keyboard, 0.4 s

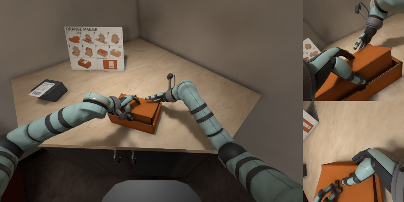R -14 447 410, -97 22 -5, 16 84 52, 63, tips 12 1 105, 17 77 105, 3 77 105. L -76 429 330, 34 94 6, -29 16 -94, 70, tips 12 0 105, 18 -78 106, 5 -87 104. Base. Head 0 45. Camera 533, 0 74 67, 100 0 0

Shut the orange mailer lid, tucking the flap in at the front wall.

R> x1 L> a6 f5 s9 k13 j4 z10 thumb -1 18 -3 index 0 -16 -2 middle 0 -10 0
